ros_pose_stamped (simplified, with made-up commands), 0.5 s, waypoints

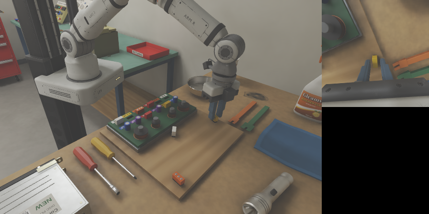R 707 -117 42, 0 0 -100, 63 77 0, 23. Camera 743 -713 443, -30 77 -55, 92 38 2
pose: {position: {x: 0.7071, y: -0.1168, z: 0.0417}, orientation: {x: -0.337, y: -0.942, z: 0.002, w: 0.000}}
gripper: {position: 0.0230}

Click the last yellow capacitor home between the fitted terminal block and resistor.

pose: {position: {x: 0.7060, y: -0.1172, z: 0.0368}, orientation: {x: -0.337, y: -0.942, z: 0.002, w: 0.000}}
gripper: {position: 0.0000}
